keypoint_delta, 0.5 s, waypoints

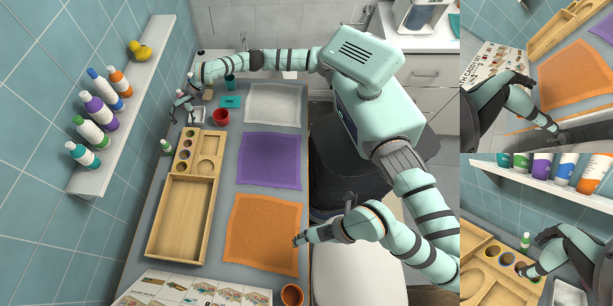R -261 733 569, -4 86 -52, -100 1 8, 61, tips 13 3 105, 18 77 105, 3 76 105. L 152 750 131, 0 100 0, 98 0 18, 81, tips 13 10 103, 18 -89 104, 3 -89 105. Base. Camera 1693, -10 86 49, 99 11 0

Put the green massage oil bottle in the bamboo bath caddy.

R407526491505499499496498495t500500500i500501500m500500500 L500500500 B500500500
